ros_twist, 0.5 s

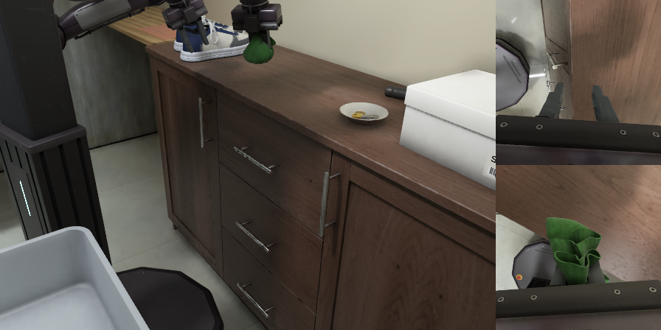R 409 -141 973, 21 0 -98, 33 -94 7, 18. L 433 113 958, 32 -12 -94, 88 -34 34, 40. Base. Camera -446 -812 1256, 67 56 -48, 64 -77 0

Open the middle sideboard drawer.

right_twist: {linear: {x: -0.001, y: 0.000, z: 0.000}, angular: {x: 0.00, y: 0.00, z: 0.00}}
right_gripper: {position: 0.010}
left_twist: {linear: {x: -0.001, y: 0.000, z: 0.000}, angular: {x: 0.00, y: 0.00, z: 0.00}}
left_gripper: {position: 0.040}
cmd_vel: {linear: {x: -0.019, y: 0.000}, angular: {z: -0.030}}
